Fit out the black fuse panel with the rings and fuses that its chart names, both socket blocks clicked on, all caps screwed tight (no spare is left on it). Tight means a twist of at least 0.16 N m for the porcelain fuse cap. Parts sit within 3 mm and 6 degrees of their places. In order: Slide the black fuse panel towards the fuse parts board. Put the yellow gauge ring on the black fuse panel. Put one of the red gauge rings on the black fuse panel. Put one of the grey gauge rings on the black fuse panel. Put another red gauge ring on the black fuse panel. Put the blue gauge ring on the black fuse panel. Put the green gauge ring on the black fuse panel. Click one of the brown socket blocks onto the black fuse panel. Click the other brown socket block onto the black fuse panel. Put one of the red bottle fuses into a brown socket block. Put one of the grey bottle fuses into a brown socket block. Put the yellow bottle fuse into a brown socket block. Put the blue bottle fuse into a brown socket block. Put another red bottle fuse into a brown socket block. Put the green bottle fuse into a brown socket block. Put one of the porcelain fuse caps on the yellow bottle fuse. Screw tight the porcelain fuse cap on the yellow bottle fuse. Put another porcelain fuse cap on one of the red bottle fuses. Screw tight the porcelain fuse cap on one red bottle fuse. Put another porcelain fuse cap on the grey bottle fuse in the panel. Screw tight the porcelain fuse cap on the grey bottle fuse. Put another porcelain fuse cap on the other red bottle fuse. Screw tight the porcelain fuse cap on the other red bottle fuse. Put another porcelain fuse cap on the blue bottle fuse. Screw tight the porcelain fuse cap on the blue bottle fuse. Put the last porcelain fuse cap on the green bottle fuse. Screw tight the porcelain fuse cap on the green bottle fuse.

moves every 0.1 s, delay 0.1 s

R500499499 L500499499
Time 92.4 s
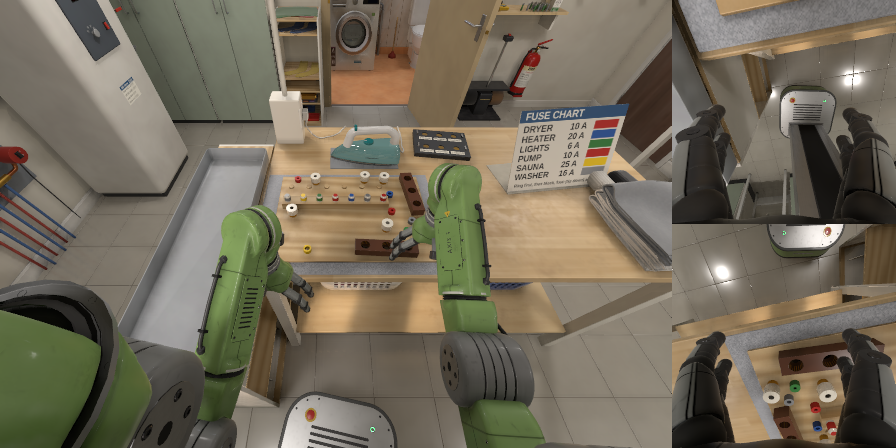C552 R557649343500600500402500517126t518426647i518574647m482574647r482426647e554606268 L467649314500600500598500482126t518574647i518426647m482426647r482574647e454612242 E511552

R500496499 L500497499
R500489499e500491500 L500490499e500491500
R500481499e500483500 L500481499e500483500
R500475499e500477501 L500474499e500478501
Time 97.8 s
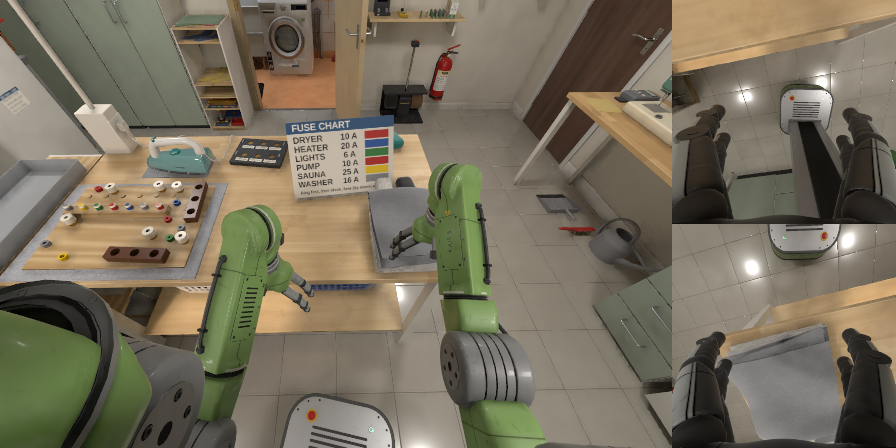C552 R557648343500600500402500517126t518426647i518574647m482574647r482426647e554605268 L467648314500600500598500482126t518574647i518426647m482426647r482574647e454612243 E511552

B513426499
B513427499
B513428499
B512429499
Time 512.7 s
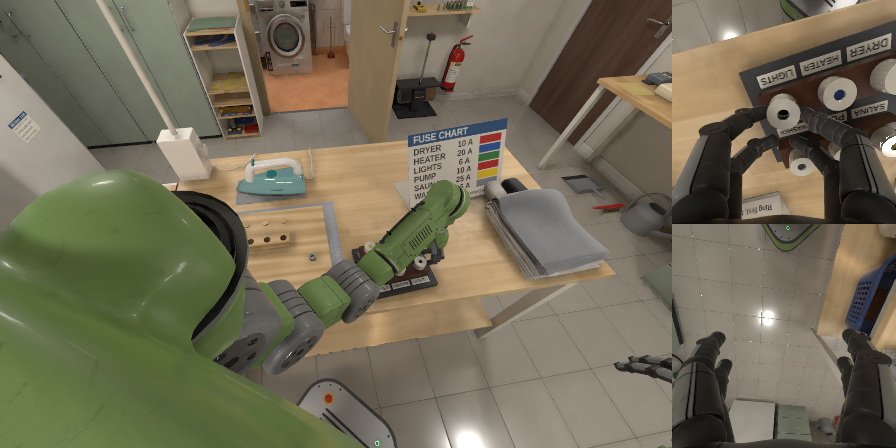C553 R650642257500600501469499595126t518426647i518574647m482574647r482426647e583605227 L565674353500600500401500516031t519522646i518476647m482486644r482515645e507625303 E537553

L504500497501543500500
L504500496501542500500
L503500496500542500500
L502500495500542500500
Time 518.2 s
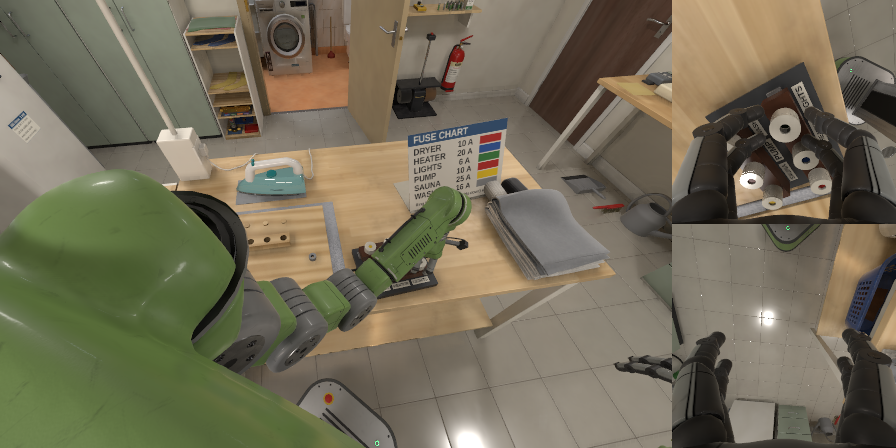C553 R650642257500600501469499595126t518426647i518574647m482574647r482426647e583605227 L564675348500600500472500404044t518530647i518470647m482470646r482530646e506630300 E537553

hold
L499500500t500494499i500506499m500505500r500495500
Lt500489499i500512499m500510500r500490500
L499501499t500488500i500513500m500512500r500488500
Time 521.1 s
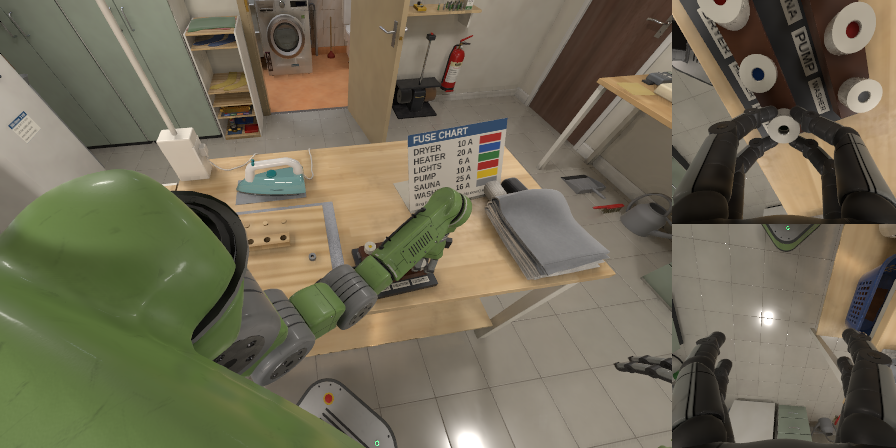C553 R649642257500600501469499595126t518426647i518574647m482574647r482426647e583604227 L564675348499600500530500595013t519514646i518485646m482487646r482513646e505624300 E537553

L498499500500558500500m500508497r500492497
L498499500500558500500t499495498i500510496
L498499500500558500500i500509497m500507497r500493497
L498500500500559500500t499496498i500508497m500506498r500494498
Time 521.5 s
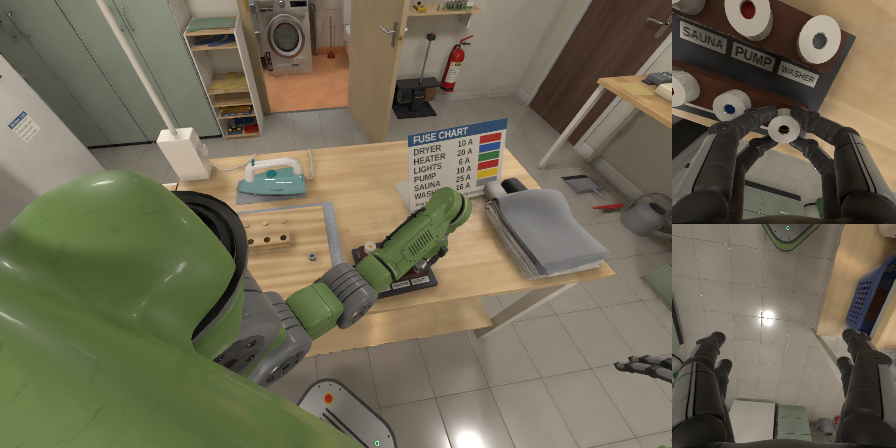C553 R650642257500600501469499595126t518426647i518574647m482574647r482426647e583604227 L564676348500600500590501543013t519514646i518485646m482487646r482514646e505622300 E537553

L498500500500559499500
L498499500500558499500t500495498i500509497r500493498
L498499500500558500500t500493498i500511497m500508497r500491497
L498499500500558500500i500511496m500509497r500490496
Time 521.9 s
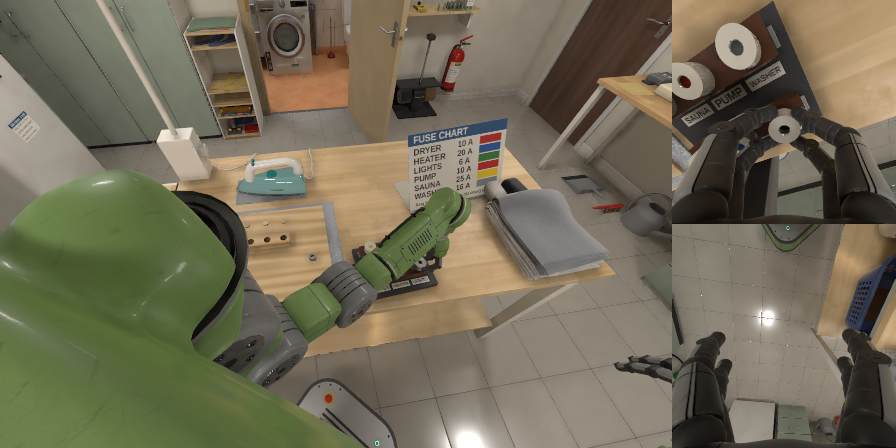C553 R650642257500600501469499595126t518426647i518574647m482574647r482426647e583605227 L564676348500600500593500463014t519515646i518485646m482487646r482514646e504619299 E537553

L499500500500558499500
L498500500500558499500t499494498i500509497m500507498r500492497
L498499500500548500500t499495498i500507497m500505498r500494498
L499499500500526500500t499496499i500506498m500504499r500495499
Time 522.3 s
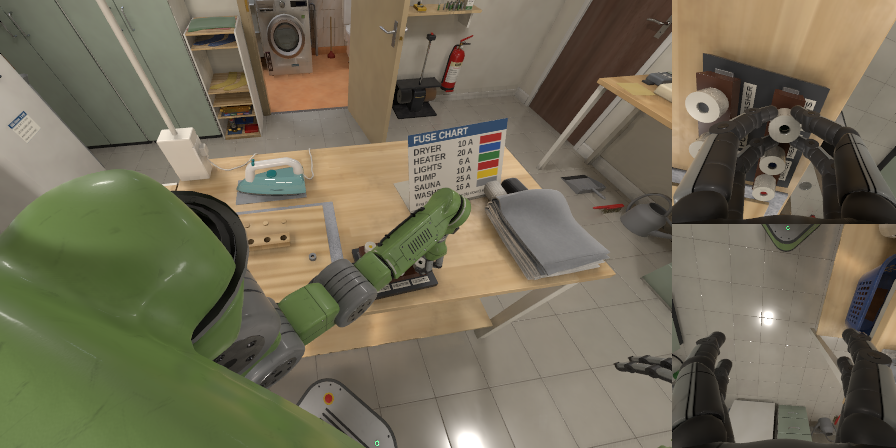C553 R650642257500600501469499595126t518426647i518574647m482574647r482426647e583604227 L564676348500600500537500407013t519515647i518485647m482487646r482514646e504617299 E537553

L499499500500508500500t499497499i500505498m500502499r500496499
Li500504499r500497499
Lt499498499m500501499r500497499
Li500504499
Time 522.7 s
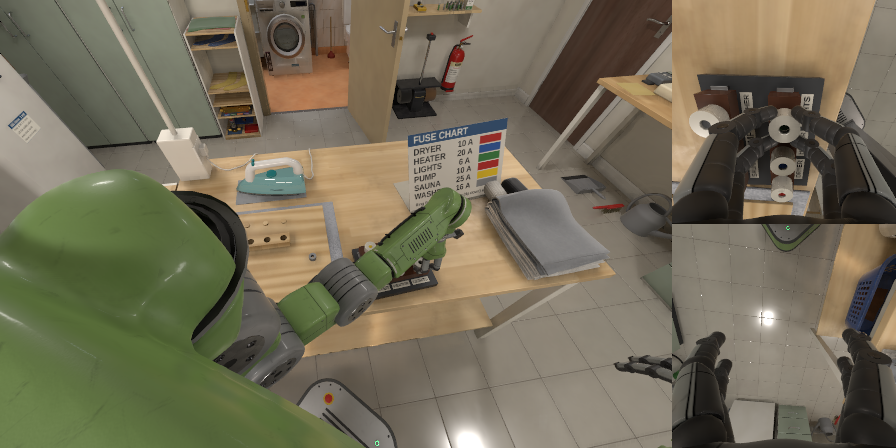C553 R650642257500600501469499595126t518426647i518574647m482574647r482426647e583605227 L564676348500600500523500403014t519515647i518485647m482486646r482515647e504616299 E537553

hold
L498499500t500496499i500506498m500504499r500496499
Lr500495499
Le499492500
Li500506498r500495498
L498500500i500505498m500503499r500496498
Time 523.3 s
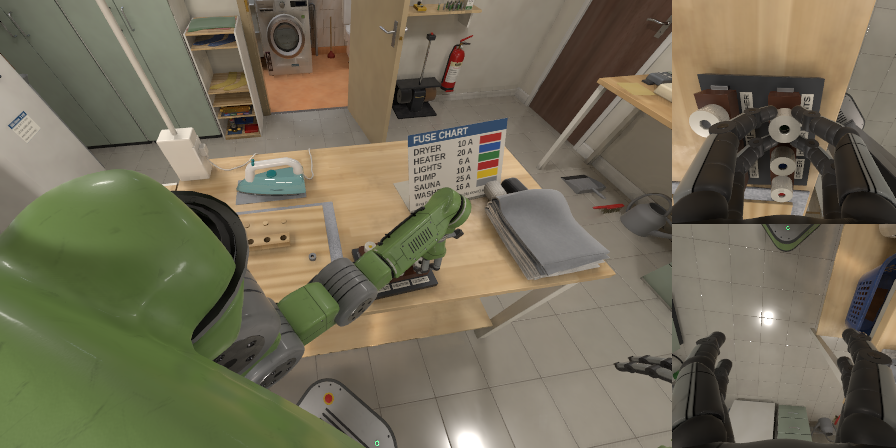C553 R650642257500600500469499595126t518426647i518574647m482574647r482426647e583605227 L564676348500600500524500403014t519515647i518485647m482486646r482515647e504615299 E537553

Lt499497499i500504499m500502500r500497499
L498499500t500499500i500501500m500501500r500499500
Lt500501500i500499500m500499500r500500501
L498499500t500501500i500499500r500501500
Lt500502500i500498500m500498500r500502500
L498499500t500502500i500497500m500497500r500503500
L498499500500498500500t500505500i500495500m500494500r500506500
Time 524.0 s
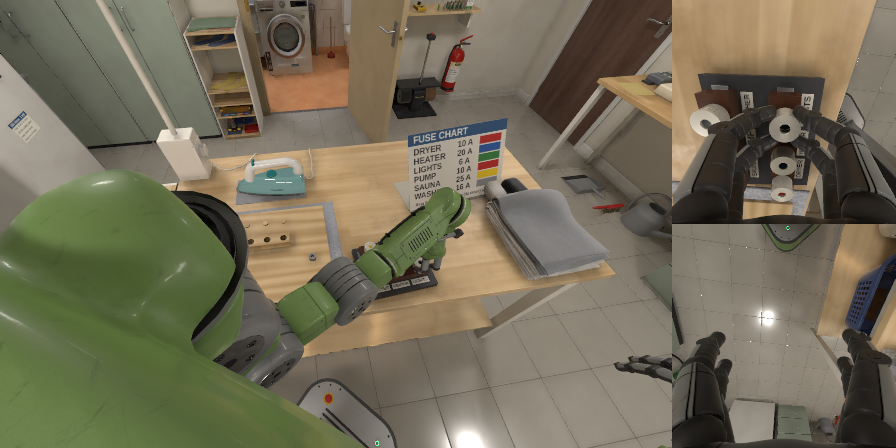C553 R650642257500600500469499595126t518426647i518574647m482574647r482426647e583605227 L564675348500600500524500403017t519517647i518483647m482486646r482516647e504615299 E537553

L498499499500480500500t499509499i500493499m500491500r500509499
L498499499500458500500t499509499e501501501
L499499500500445500500t499504499r500504499
L499499500500443500500t500499500r500501500
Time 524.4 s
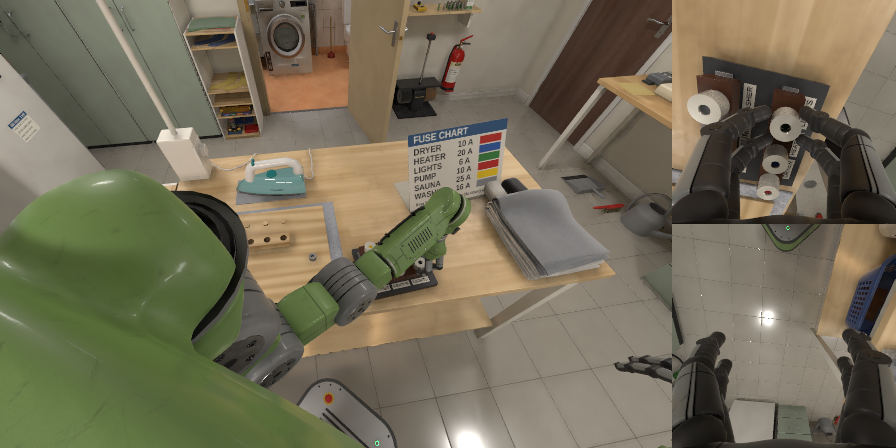C553 R650642257500600500469499595126t518426647i518574647m482574647r482426647e583605227 L564675348500600500550500413033t519526647i518477646m482477646r482524646e504616299 E537553

L499500500500442500500
L499499500501442500500
L499499500501442500500r500499500
L499499499500442500500
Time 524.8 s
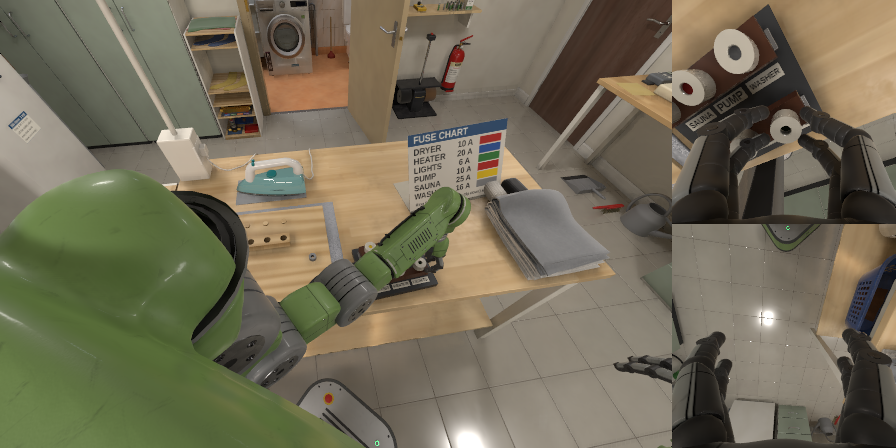C553 R650642257500600500469499595126t518426647i518574647m482574647r482426647e583605227 L564676349499600500597501477033t519525646i518475646m482476647r482525646e504618299 E537553

L499499499500442500500
L499499500500442500500
L499500499500442500500
L498500499500442500500
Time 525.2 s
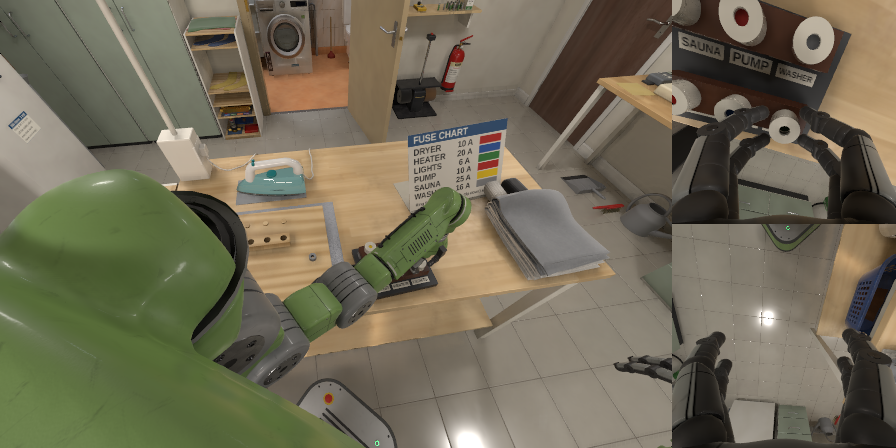C553 R650642257500600501469499595126t518426647i518574647m482574647r482426647e583605227 L564675348500600500583500556033t519525646i518475646m482476647r482525646e505621299 E537553

L498499500500442500500
L498499500500442500500
L499500500500442500500
L499500499500442500500
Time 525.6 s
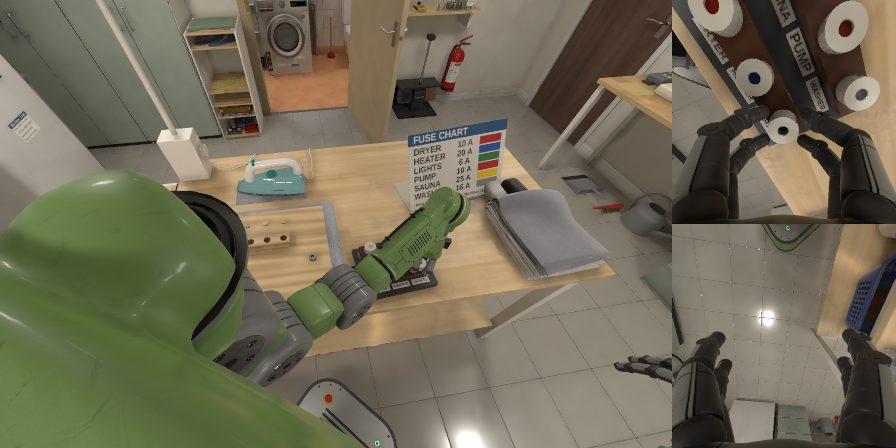C553 R650642257500600501469499595126t518426647i518574647m482574647r482426647e583605227 L564676348500600500516500599033t519525646i518475646m482476647r482525646e505624300 E537553

L499499500500442500500
L499499500500443500500
L499499500500443500500
L498500499500442500500
